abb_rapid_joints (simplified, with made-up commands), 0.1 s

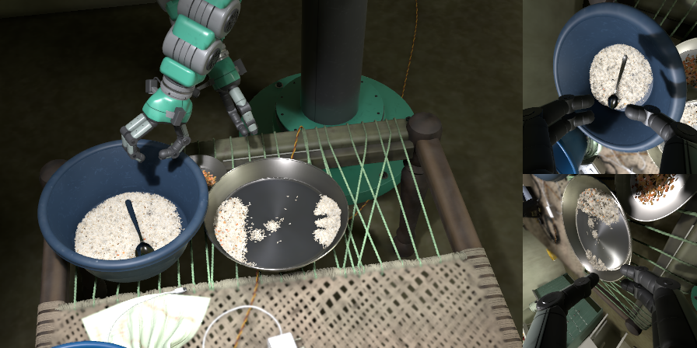R joints -11 22 29 30 113 8 -19, 582 -56 126, 41 56 -72, -63 -40 -67, 29, tips 0 -24 145, 12 22 147, -12 22 146. L joints -21 25 -6 16 26 4 -35, 756 -201 173, 39 -31 -87, -61 62 -49, 38, tips 0 28 130, 12 -27 131, -12 -27 131. Camera 1691 314 1256, -64 -20 -74, -27 96 -3
T_ROB_R: MoveAbsJ [-10.6,22.0,29.1,30.2,113.4,8.5,-18.9], v10, fine, tool0;
T_ROB_R: g_MoveTo 29.1;
T_ROB_R: Set_thumb [0.0,-23.8,145.5];
T_ROB_R: Set_index [11.5,22.4,146.5];
T_ROB_R: Set_middle [-11.5,22.4,146.3];
T_ROB_L: MoveAbsJ [-20.6,24.9,-6.5,15.8,26.5,4.5,-34.5], v10, fine, tool0;
T_ROB_L: g_MoveTo 37.9;
T_ROB_L: Set_thumb [0.0,27.8,129.7];
T_ROB_L: Set_index [11.5,-27.3,130.7];
T_ROB_L: Set_middle [-11.5,-27.0,130.8];

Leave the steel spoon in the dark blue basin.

T_ROB_R: MoveAbsJ [-10.6,22.0,29.1,30.2,113.4,8.5,-19.0], v10, fine, tool0;
T_ROB_R: Set_thumb [0.0,-24.2,145.4];
T_ROB_R: Set_index [11.5,22.5,146.5];
T_ROB_R: Set_middle [-11.5,22.8,146.4];
T_ROB_L: MoveAbsJ [-20.7,24.8,-6.3,15.7,26.0,4.7,-34.2], v20, fine, tool0;
T_ROB_L: g_MoveTo 38.1;
T_ROB_L: Set_thumb [0.0,27.8,129.8];
T_ROB_L: Set_index [11.5,-27.2,131.1];
T_ROB_L: Set_middle [-11.5,-26.9,131.2];
